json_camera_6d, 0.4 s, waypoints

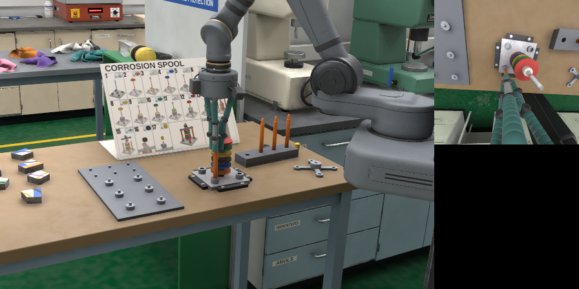R -3 3 1489, -3 95 31, 21 -30 93, 10. Camera 1401, 3 -95 -32
{"arm": {"position": [-0.003, 0.003, 1.489], "rotation": [-0.978, -0.090, 0.188, 0.206, -0.301, 0.931], "gripper": 0.010}}

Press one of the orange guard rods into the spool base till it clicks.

{"arm": {"position": [-0.004, 0.018, 1.494], "rotation": [-0.978, -0.090, 0.187, 0.206, -0.301, 0.931], "gripper": 0.006}}
